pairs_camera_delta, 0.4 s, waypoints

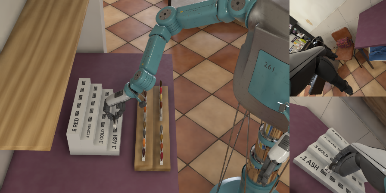R -125 81 1602, -10 74 66, -100 -9 -5, 5, tips 15 37 123, 24 57 125, 6 57 124. L 394 225 1205, 0 74 67, 72 -47 51, 96, tips 15 12 123, 21 -106 124, 4 -106 125. Base. Camera 1247, 0 -74 -67

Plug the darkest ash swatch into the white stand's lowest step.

R: position x=+0 y=+16 z=+15 rotation rx=-1.0 ry=-1.6 rz=+1.5 grip=-5 thumb thumb_x=+2 thumb_y=+16 thumb_z=-6 index index_x=-2 index_y=-9 index_z=-4 middle middle_x=+0 middle_y=-7 middle_z=-3 | L: position x=+0 y=+0 z=+0 | base forward=+0 left=+0 turn_left=+0.0
